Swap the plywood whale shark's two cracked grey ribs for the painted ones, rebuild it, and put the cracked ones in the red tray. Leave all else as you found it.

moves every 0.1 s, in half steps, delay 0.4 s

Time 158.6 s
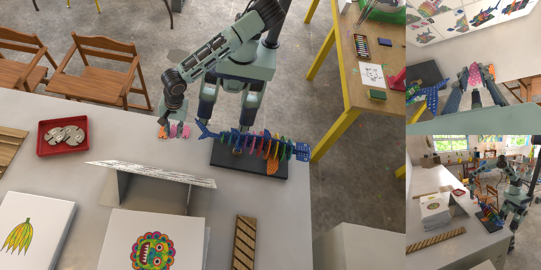C557 R492737409500600499401500516029e560630450

R586440465
R598470456
R604502448e547508498
R601528449e546518487
R600544448e544522483
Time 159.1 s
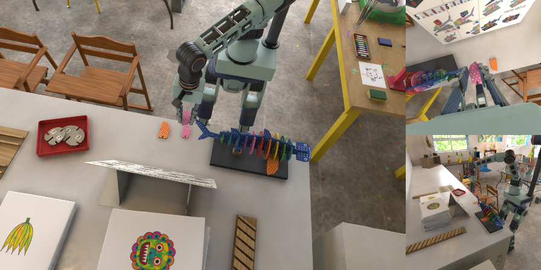C557 R505709404499600499401499516029e569620462

R595552447498500499500e540528481
R589558446e539534476
R584564448e536538472
R576572453e533540470
R568578464e531540473
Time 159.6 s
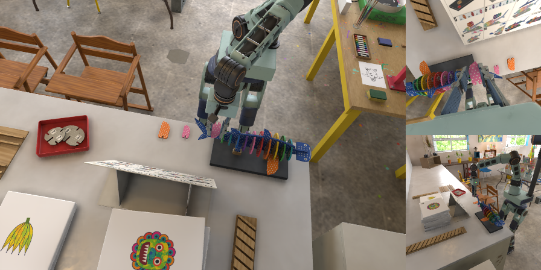C557 R532710391499600500401499516029e581622461

R552578488496500498500e527528488
R534570512e523514499
R517548523
R507528520
R503512511
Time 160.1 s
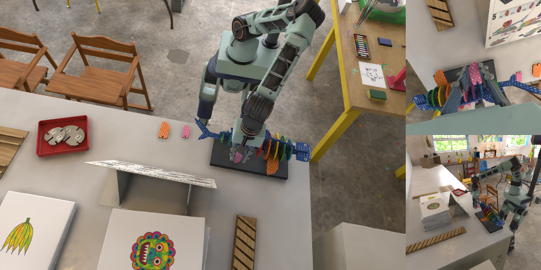C557 R554729377499600500401499516029e591633452

hold
hold
hold
R497500501
R496500503
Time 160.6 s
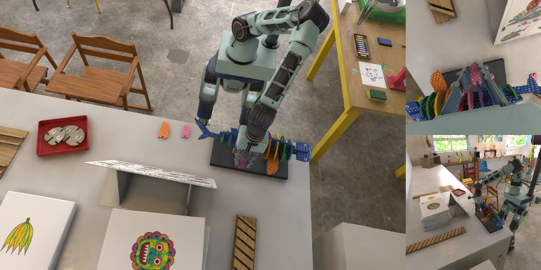C557 R559741381500600498401500516029e595635453

R497500505500502500500
R499500506
R502498508
R501498510
R500500512
R500502512
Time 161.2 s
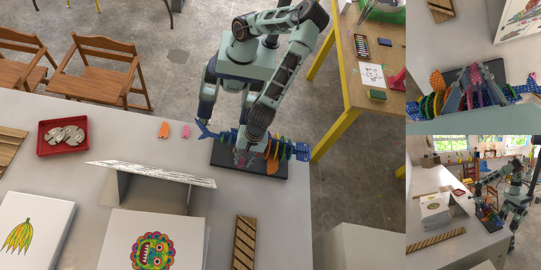C557 R558741381500600498401500516029e595635453

R501500510
R501500510502500501500
R501500510
R501500510
R501500510
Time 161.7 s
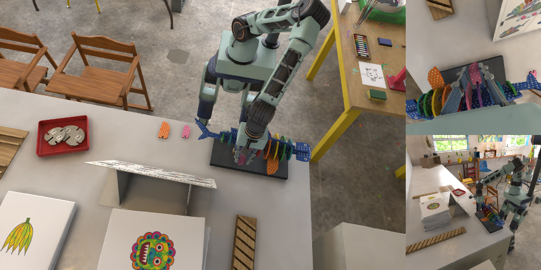C557 R559741384500600498401500517029e595633455

R501500510
R503498511
R502498513
R500498512
R501498510
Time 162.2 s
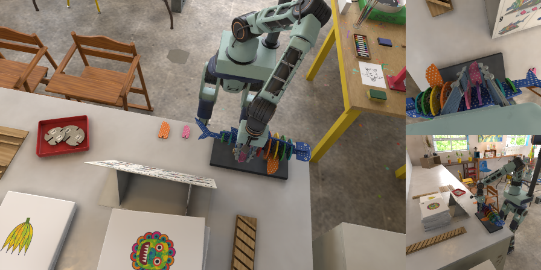C557 R559741387499600499401499517029e596632457

R501498510
R500498512
R500500512
R501500514
hold
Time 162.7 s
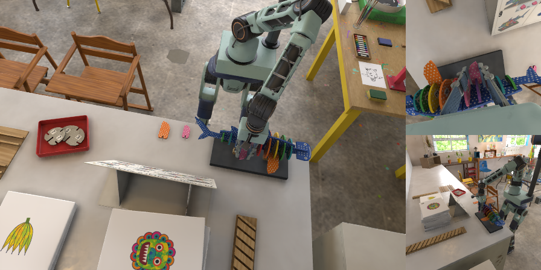C557 R560741390499600498401499517029e596630459

R500500504
R500500500
R498500495
hold
hold
